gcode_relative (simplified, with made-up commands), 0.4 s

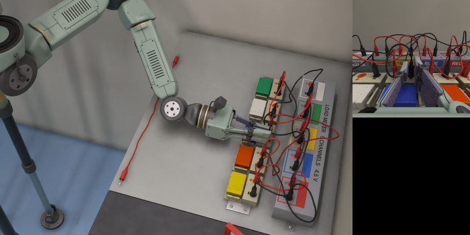R 862 -77 58, 95 -32 -5, -32 -95 0, 12. Base. Camera 621 -873 1084, 1 64 -77, 100 -2 -1

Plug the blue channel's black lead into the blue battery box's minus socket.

G91 G1 X0.3 Y0.1 Z-9.5 A0.0 B0.0 C0.0 S6.3
